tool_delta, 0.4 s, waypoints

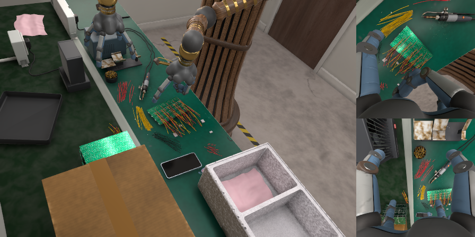R -201 730 1026, 0 100 0, 97 0 -25, 195, tips 0 -110 179, 109 0 179, 0 109 179, -109 0 179. L 103 815 897, -10 99 12, -65 -16 74, 0, tips 0 -34 117, 112 0 178, 0 5 143, -112 0 178. Camera 962, 11 74 66, 99 -14 0

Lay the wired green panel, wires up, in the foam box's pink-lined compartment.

R500500501500500500500 L500488572500500500501t500500504i500500500m500508489r500500500
